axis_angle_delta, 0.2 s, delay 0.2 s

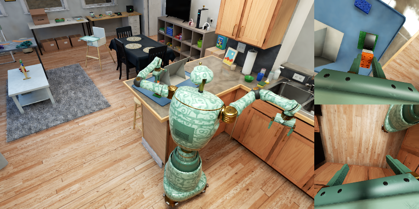R 207 -567 181, 0 0 -100, 0 100 0, 110. L 275 539 168, 1 -1 -100, -100 -3 -1, 31. Base. Camera -1041 -422 1098, 64 47 -60, 59 -80 0

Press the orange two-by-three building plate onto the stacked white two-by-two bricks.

right position: 0.0 0.0 0.0
left position: 0.2 0.0 -0.1; gripper: 0.0
